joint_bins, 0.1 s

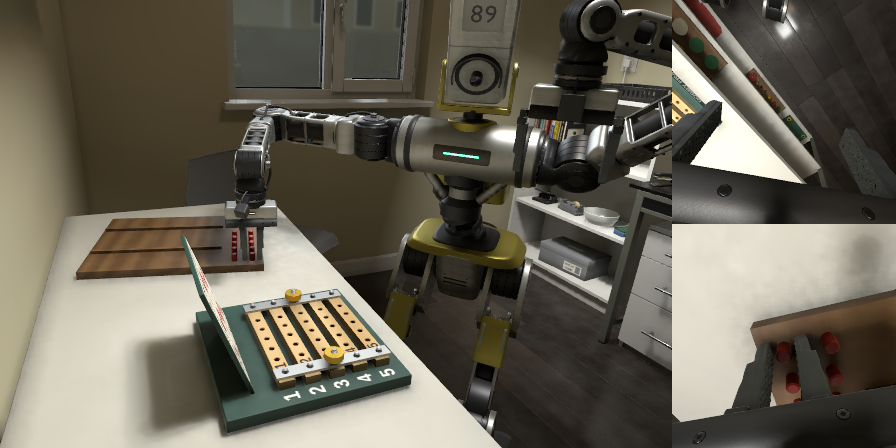R joints 83 96 -92 125 -94 82 -8, 296 -399 32, 0 0 -100, 60 -80 0, 22. L joints 149 48 -109 111 -45 101 -119, 317 191 321, 0 0 -100, 0 100 0, 110. Torso joints 287. Base. Camera 1116 202 486, -84 -41 -35, -45 89 4

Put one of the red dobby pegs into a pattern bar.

128 128 128 128 128 128 128 0 128 128 128 128 128 128 128 255 128 128 128 128
